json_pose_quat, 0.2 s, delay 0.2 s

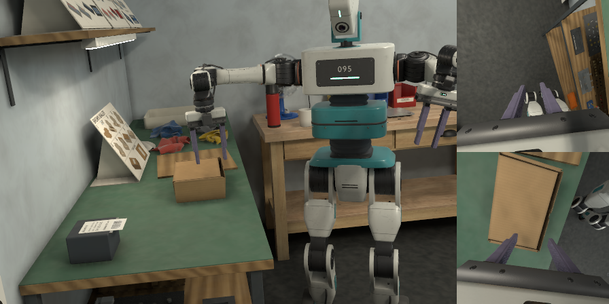R 456 -415 130, -1 3 -100, -48 87 4, 82. L 397 264 171, 4 -25 -97, 17 -95 26, 40. Base. Camera 1925 207 568, -90 -34 -26, -33 94 -8
{"right": {"position": [0.456, -0.415, 0.130], "rotation": [0.003, 0.250, -0.968, -0.018], "gripper": 0.082}, "left": {"position": [0.397, 0.264, 0.171], "rotation": [0.130, 0.988, 0.088, 0.011], "gripper": 0.040}, "base": [0.000, 0.000, 0.000]}

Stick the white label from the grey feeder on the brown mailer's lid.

{"right": {"position": [0.456, -0.415, 0.129], "rotation": [0.004, 0.250, -0.968, -0.018]}, "left": {"rotation": [0.130, 0.988, 0.088, 0.010]}, "base": [0.105, 0.000, 0.001]}
